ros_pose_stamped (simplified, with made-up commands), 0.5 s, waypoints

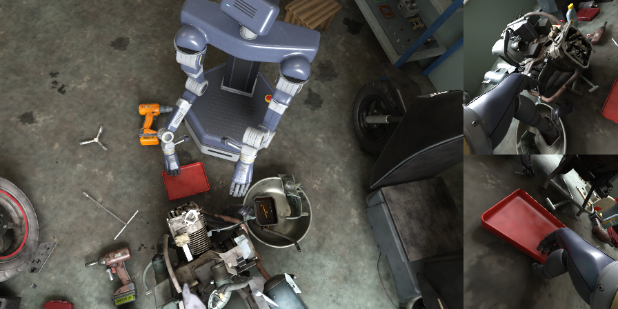R 376 -215 27, 0 0 -100, 86 52 0, 29, tips 15 25 124, 21 69 125, 4 69 125, -12 70 122, -28 72 109. L 482 103 424, 0 0 -100, -100 0 0, 96, tips 15 12 123, 21 -106 124, 4 -106 125, -13 -107 122, -28 -104 102. Base. Camera 879 40 1641, -38 1 -92, -24 97 11
right_pose: {position: {x: 0.3758, y: -0.2146, z: 0.0267}, orientation: {x: 0.491, y: 0.871, z: 0.000, w: 0.000}}
right_gripper: {position: 0.0293}
right_thumb: {thumb_x: 0.0150, thumb_y: 0.0246, thumb_z: 0.1245}
right_index: {index_x: 0.0210, index_y: 0.0691, index_z: 0.1252}
right_middle: {middle_x: 0.0041, middle_y: 0.0688, middle_z: 0.1254}
right_ring: {ring_x: -0.0124, ring_y: 0.0700, ring_z: 0.1218}
right_little: {little_x: -0.0275, little_y: 0.0715, little_z: 0.1094}
left_pose: {position: {x: 0.4818, y: 0.1032, z: 0.4238}, orientation: {x: 0.707, y: -0.707, z: -0.001, w: 0.000}}
left_gripper: {position: 0.0960}
left_thumb: {thumb_x: 0.0150, thumb_y: 0.0120, thumb_z: 0.1231}
left_index: {index_x: 0.0211, index_y: -0.1056, index_z: 0.1242}
left_middle: {middle_x: 0.0040, middle_y: -0.1062, middle_z: 0.1253}
left_ring: {ring_x: -0.0126, ring_y: -0.1069, ring_z: 0.1215}
left_little: {little_x: -0.0282, little_y: -0.1044, little_z: 0.1022}
base: {forward: 0.0000, left: 0.0000, turn_left: 0.000}

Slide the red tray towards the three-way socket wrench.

right_pose: {position: {x: 0.3757, y: -0.2145, z: 0.0267}, orientation: {x: 0.491, y: 0.871, z: 0.000, w: 0.001}}
right_gripper: {position: 0.0110}
right_thumb: {thumb_x: 0.0151, thumb_y: 0.0342, thumb_z: 0.1245}
right_index: {index_x: 0.0210, index_y: 0.0599, index_z: 0.1253}
right_middle: {middle_x: 0.0041, middle_y: 0.0586, middle_z: 0.1255}
right_ring: {ring_x: -0.0124, ring_y: 0.0598, ring_z: 0.1218}
right_little: {little_x: -0.0277, little_y: 0.0604, little_z: 0.1095}
left_pose: {position: {x: 0.4818, y: 0.1030, z: 0.4238}, orientation: {x: 0.707, y: -0.707, z: 0.000, w: 0.000}}
base: {forward: -0.0001, left: 0.0001, turn_left: 0.000}
